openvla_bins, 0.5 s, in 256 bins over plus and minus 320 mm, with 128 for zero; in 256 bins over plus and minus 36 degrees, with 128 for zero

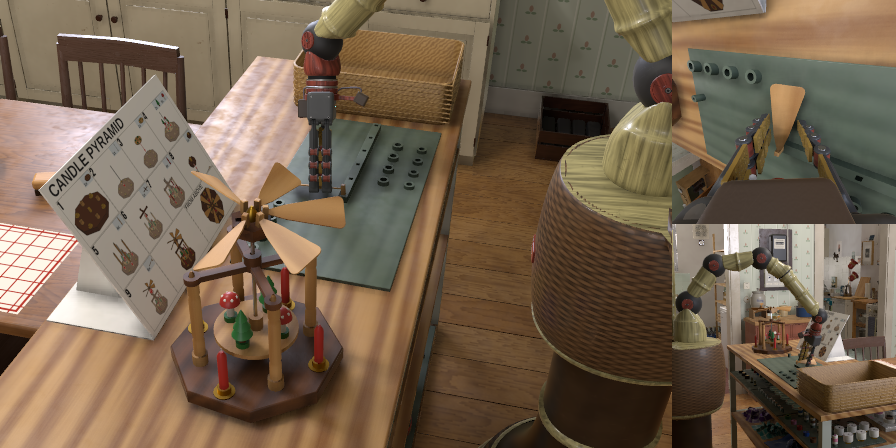R -29 -88 1647, -1 98 18, 7 -18 98, 44. Base. Camera 907, 2 -82 -57

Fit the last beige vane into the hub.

128 128 128 128 128 128 8 128 128 128
